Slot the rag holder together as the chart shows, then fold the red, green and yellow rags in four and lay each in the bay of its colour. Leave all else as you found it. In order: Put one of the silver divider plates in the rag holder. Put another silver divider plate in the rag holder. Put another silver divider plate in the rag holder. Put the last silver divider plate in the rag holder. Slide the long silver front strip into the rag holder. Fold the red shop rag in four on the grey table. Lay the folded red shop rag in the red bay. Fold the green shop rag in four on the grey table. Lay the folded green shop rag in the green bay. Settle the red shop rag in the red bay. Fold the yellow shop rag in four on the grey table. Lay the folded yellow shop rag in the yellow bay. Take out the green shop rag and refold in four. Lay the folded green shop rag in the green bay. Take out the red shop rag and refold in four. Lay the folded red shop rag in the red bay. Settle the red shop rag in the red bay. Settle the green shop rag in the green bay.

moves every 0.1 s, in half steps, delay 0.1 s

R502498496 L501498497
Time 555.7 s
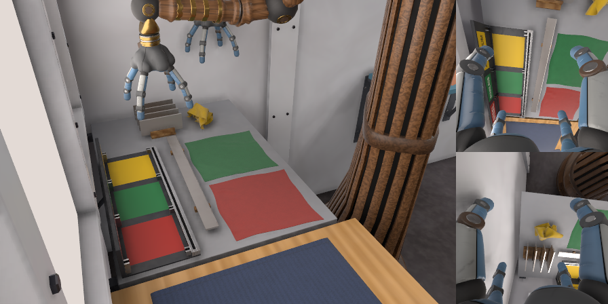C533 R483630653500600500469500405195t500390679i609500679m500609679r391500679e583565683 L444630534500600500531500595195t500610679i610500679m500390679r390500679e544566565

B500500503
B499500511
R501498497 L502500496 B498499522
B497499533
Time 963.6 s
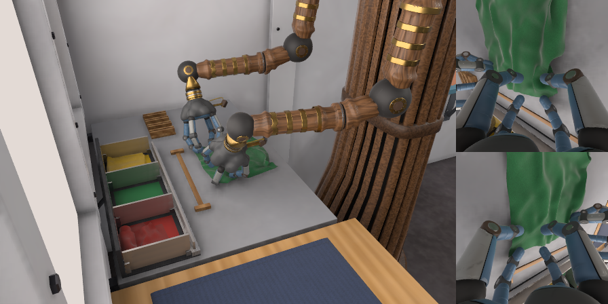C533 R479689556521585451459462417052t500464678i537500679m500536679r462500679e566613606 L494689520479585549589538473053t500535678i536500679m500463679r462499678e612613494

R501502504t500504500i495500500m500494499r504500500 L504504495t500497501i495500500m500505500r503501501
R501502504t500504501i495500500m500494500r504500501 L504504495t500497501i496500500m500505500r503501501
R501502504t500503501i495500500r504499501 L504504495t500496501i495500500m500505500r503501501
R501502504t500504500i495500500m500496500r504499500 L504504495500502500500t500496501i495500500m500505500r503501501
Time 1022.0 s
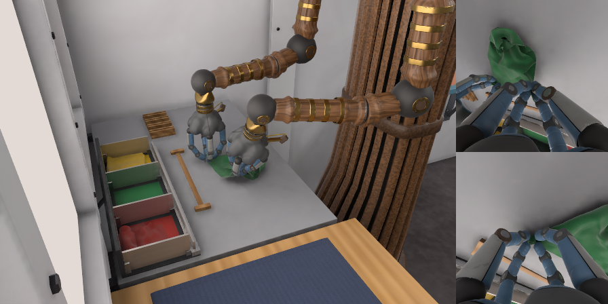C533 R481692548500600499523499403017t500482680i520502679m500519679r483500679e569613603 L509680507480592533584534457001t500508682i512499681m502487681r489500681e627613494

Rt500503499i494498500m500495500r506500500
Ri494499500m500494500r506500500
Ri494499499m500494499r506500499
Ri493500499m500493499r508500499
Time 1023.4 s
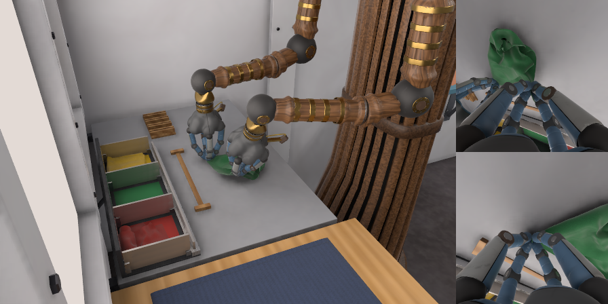C533 R480692547500600499523499403005t500486680i513501680m499511679r491499679e569613603 L509680507480592533584534457001t500508682i512499681m502487681r489500681e627613494

R504486502m500481488
R503472501r519502488
R501464502
R501466502
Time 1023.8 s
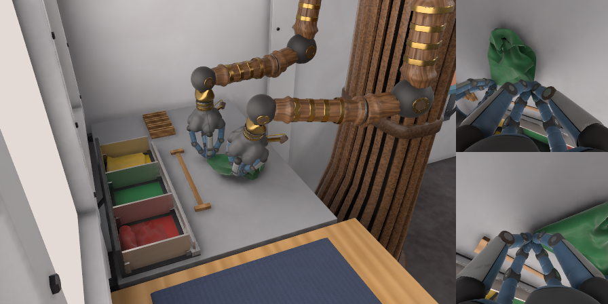C533 R480687547500600499523499403003t500487679i512502680m500510679r492499679e569613603 L509680507480592533584534457001t500508682i512499681m502487681r489500681e627613494

R501476502
R503488501
hold
hold
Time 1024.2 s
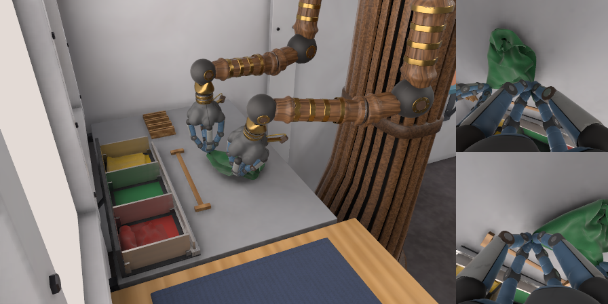C533 R481683548500600499523499403003t500487679i512502680m500510679r492499679e569613603 L509680507480592533584534457001t500508682i512499681m502487681r489500681e627613494

R500498500
hold
hold
R503494501497504499500 L501494502497498499500
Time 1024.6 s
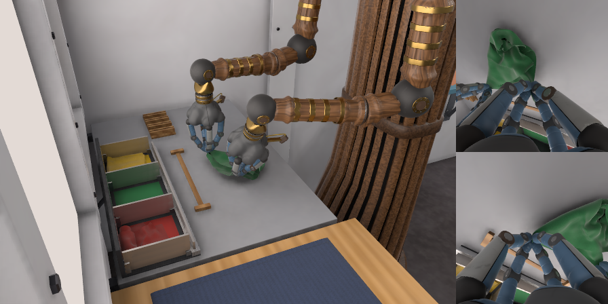C533 R481683548500600499523499403003t500487679i512502680m500510679r492499679e569613603 L509680507480592533584534457001t500508682i512499681m502487681r489500681e627613494

R504488502494510499500 L500490500497494499500
R505478504491518497500 L500482500497490499500
R506470505485526496500 L498476501496488501500
R507466507483530497500 L497472502493486500500
